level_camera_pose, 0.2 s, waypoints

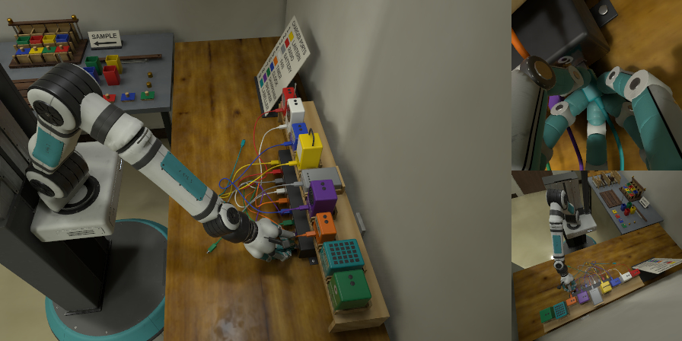R 89 884 429, 65 76 9, -75 66 -10, 13, tips 0 -23 146, 14 -5 148, 6 8 146, -6 8 146, -13 -5 148. Base. Camera 906, 1 78 63, 100 -1 0
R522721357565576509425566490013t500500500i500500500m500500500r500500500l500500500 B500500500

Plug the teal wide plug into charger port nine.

R523722358565576509425565490000t500507497i485505492m493491494r507490493l515505491
